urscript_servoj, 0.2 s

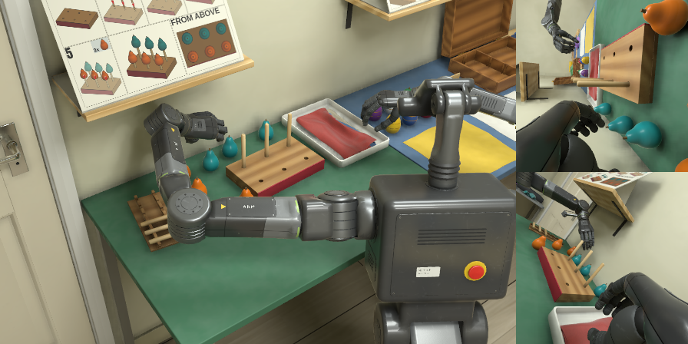R joints 112 34 -86 96 130 -36 -38, 542 55 127, 6 49 -87, 10 86 50, 26, tips 15 26 125, 21 67 126, 4 68 125, -12 68 122, -27 69 109. L joints 78 97 -50 84 -43 68 67, 497 541 117, 67 7 -74, -14 99 -3, 63, tips 15 -10 124, 21 -87 125, 4 -87 125, -12 -88 122, -28 -90 109. Torso joints 109. Base. Camera -870 431 1083, 78 -2 -62, -3 -100 0
servoj([1.9496, 0.5945, -1.5063, 1.6668, 2.2624, -0.6264, -0.6669]) # right
rq_move(185) # right
set_thumb([0.015, 0.026, 0.125]) # right
set_index([0.021, 0.067, 0.126]) # right
set_middle([0.004, 0.068, 0.125]) # right
set_ring([-0.012, 0.068, 0.122]) # right
set_little([-0.027, 0.069, 0.109]) # right
servoj([1.3564, 1.6984, -0.8780, 1.4648, -0.7448, 1.1845, 1.1719]) # left
rq_move(88) # left
set_thumb([0.015, -0.010, 0.124]) # left
set_index([0.021, -0.087, 0.125]) # left
set_middle([0.004, -0.087, 0.125]) # left
set_ring([-0.012, -0.088, 0.122]) # left
set_little([-0.028, -0.090, 0.109]) # left
set_torso([0.109])
set_base([0.000, 0.000, 0.0000])

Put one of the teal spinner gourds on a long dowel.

servoj([1.9497, 0.5953, -1.5061, 1.6680, 2.2627, -0.6262, -0.6668]) # right
rq_move(184) # right
set_index([0.021, 0.068, 0.126]) # right
set_middle([0.004, 0.067, 0.125]) # right
servoj([1.3522, 1.6137, -0.8087, 1.4463, -0.8782, 1.2338, 1.3162]) # left
rq_move(80) # left
set_thumb([0.015, -0.006, 0.124]) # left
set_middle([0.004, -0.088, 0.125]) # left
set_base([0.000, 0.000, 0.0001])
